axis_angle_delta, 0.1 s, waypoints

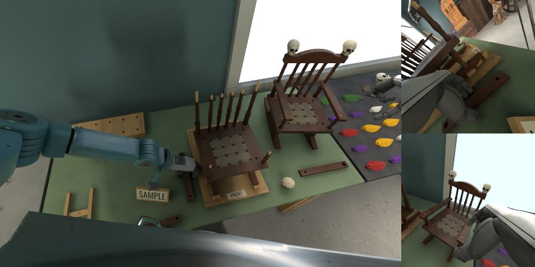R 525 -444 1048, -8 42 -91, 98 18 -1, 39, tips 15 9 124, 15 84 125, 6 44 75. L 358 92 775, 0 0 -100, -34 94 0, 39, tips 15 -19 124, 23 -74 126, 7 -74 125. Base. Camera 106 8 1460, 55 6 -84, 12 -99 0

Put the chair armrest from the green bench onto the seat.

right position: 0.0 0.0 -0.1; rotation: -0.58 -0.31 0.75 0.4; gripper: 3.9; thumb: 0.0 0.0 0.0; index: 0.0 -0.1 0.0; middle: 0.0 0.0 0.0
left position: 0.1 0.0 -0.1; rotation: 0.81 0.24 0.53 0.3; gripper: 2.4; thumb: 0.0 -0.9 0.0; index: 0.0 0.8 0.0; middle: 0.0 0.8 0.1
base: 0.0 0.0 0.0
